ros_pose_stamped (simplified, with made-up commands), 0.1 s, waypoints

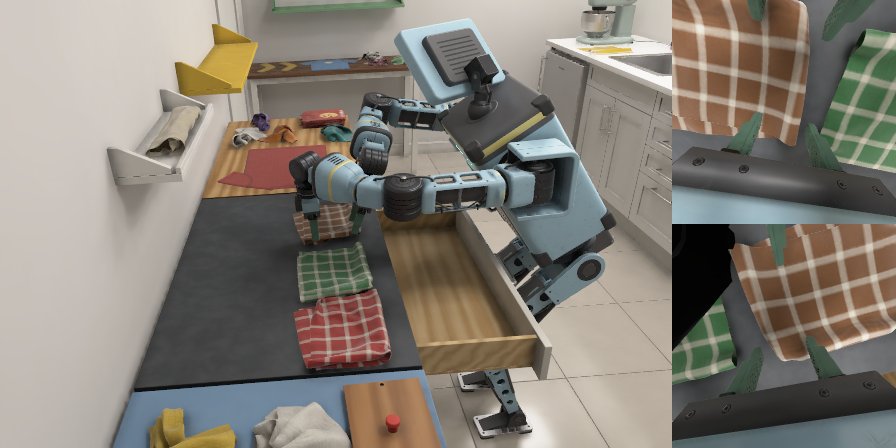R 514 44 845, 27 -8 -96, -1 -100 8, 60. L 632 59 841, -7 -6 -100, 0 100 -6, 60. Base. Camera 648 1478 1600, -5 -88 -46, -100 8 -4
right_pose: {position: {x: 0.5145, y: 0.0444, z: 0.8446}, orientation: {x: 0.990, y: 0.000, z: 0.138, w: 0.040}}
right_gripper: {position: 0.0599}
left_pose: {position: {x: 0.6320, y: 0.0595, z: 0.8406}, orientation: {x: -0.003, y: -0.999, z: 0.032, w: 0.035}}
left_gripper: {position: 0.0596}
base: {forward: 0.0000, left: 0.0000, turn_left: 0.000}

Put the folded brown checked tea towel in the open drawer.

right_pose: {position: {x: 0.5154, y: 0.0432, z: 0.8257}, orientation: {x: 0.990, y: -0.001, z: 0.138, w: 0.040}}
left_pose: {position: {x: 0.6321, y: 0.0592, z: 0.8208}, orientation: {x: -0.003, y: -0.999, z: 0.033, w: 0.035}}
base: {forward: 0.0002, left: -0.0004, turn_left: 0.000}
